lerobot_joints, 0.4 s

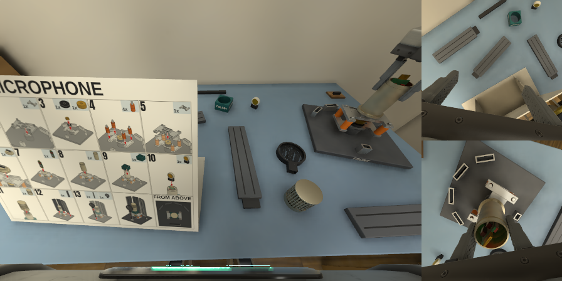R joints 113 67 -98 75 95 -106 70, 452 -470 168, 0 0 -100, -89 -46 0, 48. L joints 135 38 -98 75 121 -103 -3, 464 197 361, 19 -18 -97, -71 -70 0, 110. Torso joints 294. Base. Head 0 50. Camera 117 0 363, 64 0 -77, 0 -100 0
{"right_j1.pos": 113.3, "right_j2.pos": 66.9, "right_j3.pos": -98.0, "right_j4.pos": 74.6, "right_j5.pos": 95.4, "right_j6.pos": -105.6, "right_j7.pos": 70.4, "right_grip.pos": 44, "left_j1.pos": 134.8, "left_j2.pos": 37.7, "left_j3.pos": -98.1, "left_j4.pos": 74.5, "left_j5.pos": 121.2, "left_j6.pos": -102.7, "left_j7.pos": -3.2, "left_grip.pos": 100, "t1.pos": 293.8, "forward.pos": 0.0, "left.pos": 0.0, "turn_left.pos": 0.0, "pan.pos": 0.0, "tilt.pos": 49.9}

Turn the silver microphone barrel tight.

{"right_j1.pos": 112.8, "right_j2.pos": 66.9, "right_j3.pos": -97.3, "right_j4.pos": 74.6, "right_j5.pos": 95.2, "right_j6.pos": -105.8, "right_j7.pos": 73.6, "right_grip.pos": 40, "left_j1.pos": 134.8, "left_j2.pos": 37.8, "left_j3.pos": -98.1, "left_j4.pos": 74.6, "left_j5.pos": 121.2, "left_j6.pos": -102.7, "left_j7.pos": -3.2, "left_grip.pos": 100, "t1.pos": 293.7, "forward.pos": 0.0, "left.pos": 0.0, "turn_left.pos": 0.0, "pan.pos": 0.0, "tilt.pos": 49.9}
